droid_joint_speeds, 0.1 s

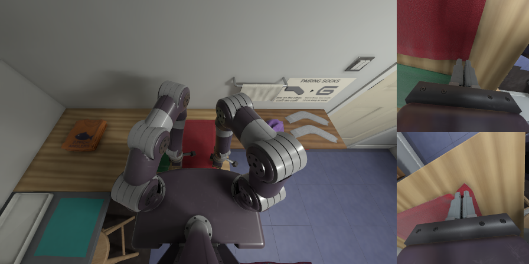R joints -23 19 66 106 -1 -11 -50, 242 -109 847, 0 1 -100, -97 26 0, 8. L joints -22 54 16 136 0 -27 112, 242 115 846, -1 0 -100, -100 0 1, 8. Torso joints 788. Base. Head 0 60. Camera 8 0 1650, 50 0 -87, 0 -100 0

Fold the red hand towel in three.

[-0.04, 0.11, -0.02, -0.14, -0.03, 0.06, -0.40, 0.73, -0.03, 0.09, -0.05, -0.15, 0.00, 0.12, 0.03, 0.73, 0.000, 0.000, 0.000, 0.00, 0.00, 0.00]
